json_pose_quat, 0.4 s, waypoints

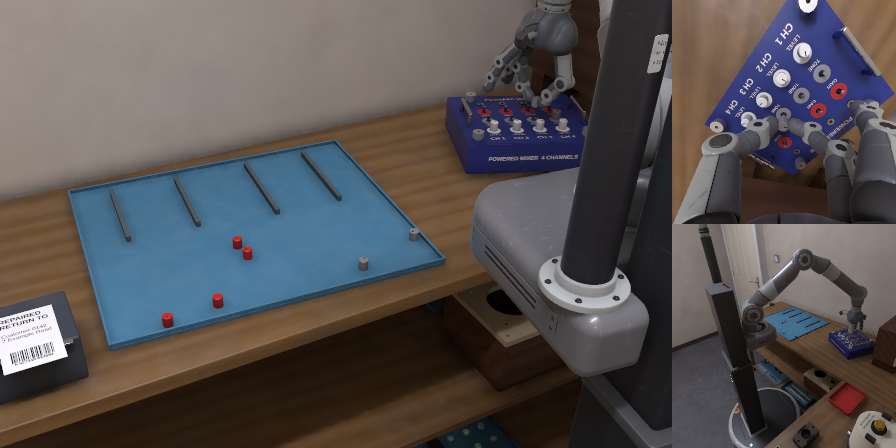R 650 -245 926, 3 2 -100, 92 38 4, 10, tips 0 -19 175, 30 94 176, 0 15 177, -30 94 176. Base. Camera -567 599 1549, 79 -28 -55, -33 -94 0
{"arm": {"position": [0.650, -0.245, 0.926], "rotation": [0.009, 0.556, 0.831, 0.017], "gripper": 0.010, "thumb": [0.000, -0.019, 0.175], "index": [0.030, 0.094, 0.176], "middle": [0.000, 0.015, 0.177], "ring": [-0.030, 0.094, 0.176]}, "base": [0.000, 0.000, 0.000]}

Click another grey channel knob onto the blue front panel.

{"arm": {"position": [0.652, -0.249, 0.913], "rotation": [0.013, 0.556, 0.831, 0.017], "gripper": 0.000, "thumb": [0.000, -0.009, 0.172], "index": [0.030, 0.095, 0.176], "middle": [0.000, 0.000, 0.171], "ring": [-0.030, 0.095, 0.176]}}
